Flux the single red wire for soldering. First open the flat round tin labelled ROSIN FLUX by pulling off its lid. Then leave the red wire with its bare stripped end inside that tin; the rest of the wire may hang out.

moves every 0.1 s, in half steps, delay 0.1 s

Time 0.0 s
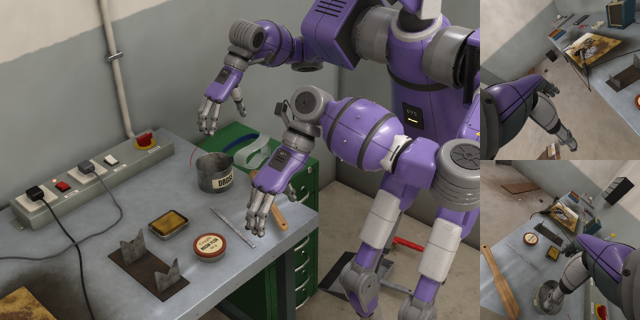C535 R478703586500600500428500431096t515488623i521606624m504606625r487607622e536691653 L503694484500600500572500569096t515512623i521394624m504394625r487393622e581657456

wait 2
Ri501500500r500489501
Ri502500500m501500500r500458494
Ri502500500m502500500r502437467
Rm502500500r503451448
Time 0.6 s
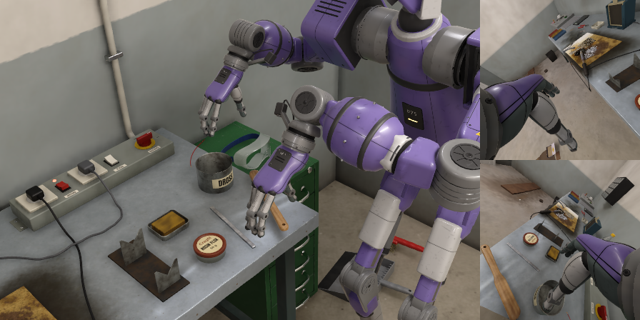C535 R478703586500600500428500431096t515488623i522605624m504606625r487589622e536691653 L503694484500600500572500569096t515512623i521394624m504394625r487393622e581657456

Rr502479458
Rr501497480
Rr500499493
Rr500500495
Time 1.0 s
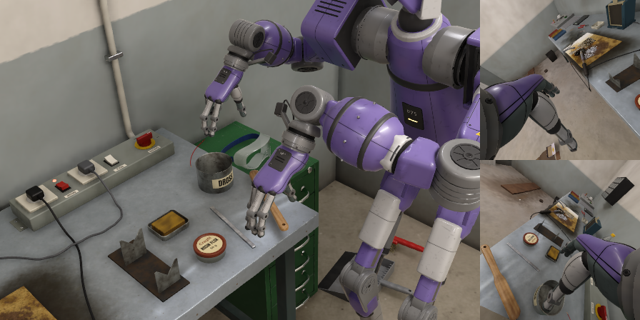C535 R478703586500600500428500431096t515488623i523606624m506606625r490540570e536691653 L503694484500600500572500569096t515512623i521394624m504394625r487393622e581657456

L500500500m500502500
Li498500500m500519499r500511501
Li496500500m500544485r500542494
Li495500500m502554462r502563467
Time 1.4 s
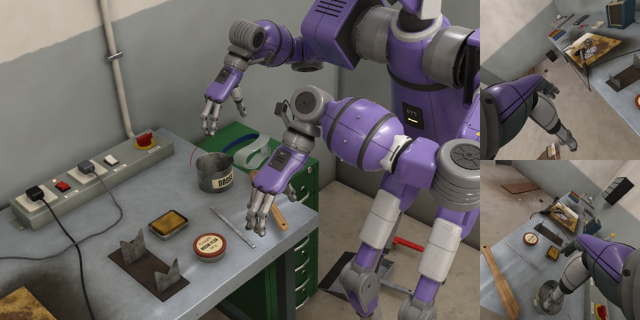C535 R478703586500600500428500431096t515488623i523606624m506606625r490540566e536691653 L503694484500600500572500569096t515512623i521394624m504400625r488396622e581657456

Lm502540457r503549448
Li498500500m502516470r502522457
Lr501503478
Lm500501494r500500492
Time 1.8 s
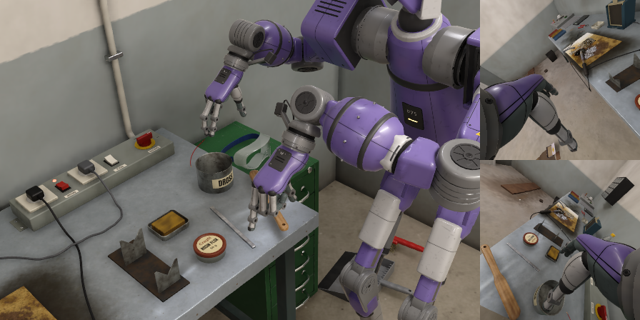C535 R478703586500600500428500431096t515488623i523606624m506606625r490540566e536691653 L503694484500600500572500569072t515512623i516395624m506456580r490460572e581657456

Ri500498501 Li500501500m500500496
R494508489497498497500t500501500i500496501m500499500 L494508508503498503500t500497501i500503501m500500497
R485520470491496490500t500514504i500491503m500493501r500500499 L484524524507496509500t500489503i500510503m500500497r500499498
R472534447484496482500t500502501i501498500m500497500r500501500 L470542540512492518500t500499500i500499500m500500499r500499500
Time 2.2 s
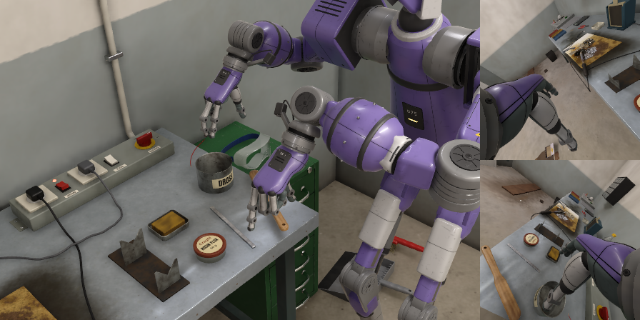C535 R477704584502600499429500430096t515489623i523602625m506606625r490540566e535691653 L502695485499600501571500570069t515511624i515397625m506456575r490460566e581658456

R462544430478494475500t500510502i500497500m500497500 L461556553516490524500i500497499
R456552419475492472500t501523502i500490501m500490500r500501498 L454564563519488527500r500500501
R454556413473492471500t500503501i500499500m500497500r500499500 L452568567520486530500e481564535
R455556416472492473500t500490498i500505499m500502500r500499501 L453566565518486529500
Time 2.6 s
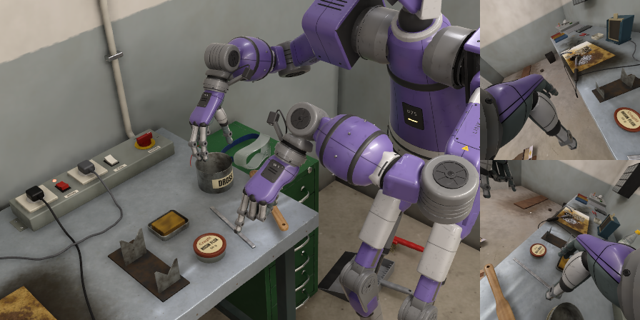C535 R470713569520597484432502426072t515508627i523593627m506596626r490541565e525692648 L493706496482598512566503575069t515510623i515396624m506456574r490459566e578668461

R456556414472492473500e448528437 L453568565518488529500
R456556414472492473500e452534423 L453568565520488530500
R455558412471492471500e455538410 L452572567520486530500
R458562415473492471500e462538399 L454572563519488527500
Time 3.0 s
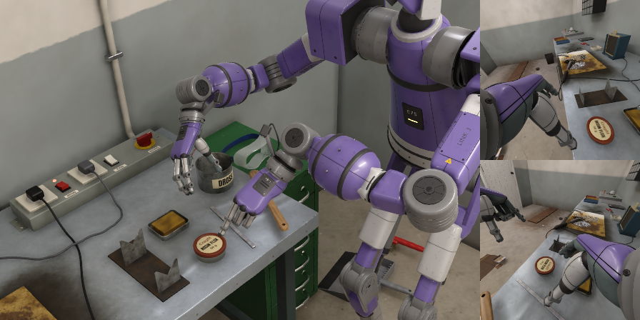C535 R462724552539586469437500422092t515493625i523601625m506601626r490540566e513696637 L483720510461589523558504582069t515510623i515396624m506456574r490459566e574681470

R463566417474494474500 L457572556516490524500
R477568430480494481500 L465568542512492518500
R493572445486496488500 L472572531506494511500e493536549
R504566465 L479564519504498506500
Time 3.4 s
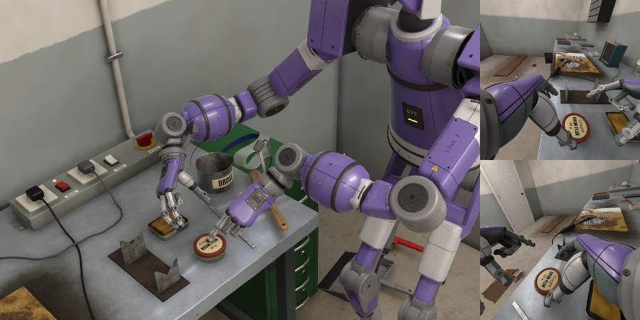C535 R456737536555572458441498419093t515493624i523601625m506601626r490540566e506703617 L474734521447580529551503586069t515511623i515396624m506456574r490459566e573693482

R510554480498500499500 L485550511
R508532490500500500500 L492530503
hold
hold
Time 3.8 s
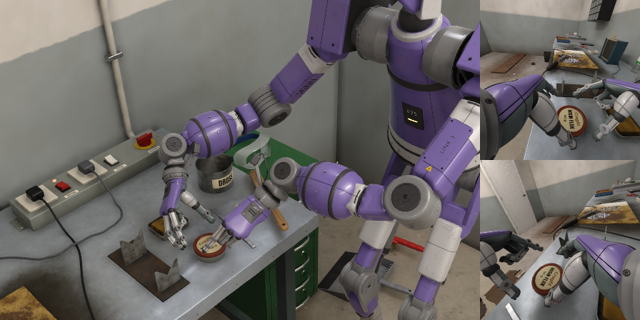C535 R457747532556571457442497419093t515493624i523601625m506601626r490540566e506706609 L472743523446579529551503586069t515511623i515396624m506456574r490459566e572697488

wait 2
L498500499
R503504499 L498502499
R512518492 L497506501
R521532487 L497512503
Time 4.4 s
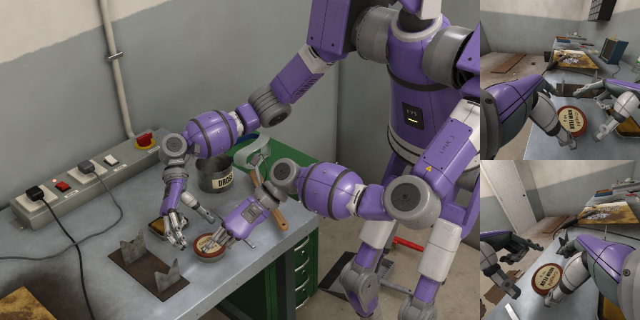C535 R457747532556571457441497419093t515493624i523601625m506601626r490540566e507706609 L471743523446579529551503586069t515511623i515396624m506456574r490459566e572697488

R523536486 L493516506
R519532486500502500500 L491518505498498499500
R518528488 L491518505
R515522491t500503500i500496500m500498500 L493518506
